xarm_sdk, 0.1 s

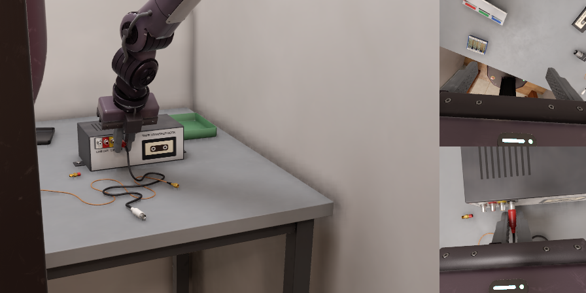R 421 -559 860, 45 -16 -88, -34 -94 0, 11. L 512 -1 1141, 0 0 -100, 0 -100 0, 110. Base. Camera -591 166 1265, 67 -67 -31, -70 -71 2
right.set_servo_cartesian([420.8, -558.6, 860.5, 180.0, -28.8, -19.8])
right.set_gripper_position(82)
left.set_servo_cartesian([512.4, -1.3, 1141.4, -179.9, 0.1, 0.0])
left.set_gripper_position(850)
base.move(0.0, 0.0, 0.0)

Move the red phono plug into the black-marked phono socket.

right.set_servo_cartesian([420.4, -558.2, 860.3, 180.0, -28.6, -19.5])
right.set_gripper_position(306)
left.set_servo_cartesian([512.0, -1.1, 1141.4, -179.9, 0.1, 0.0])
base.move(-0.2, 0.1, 0.0)
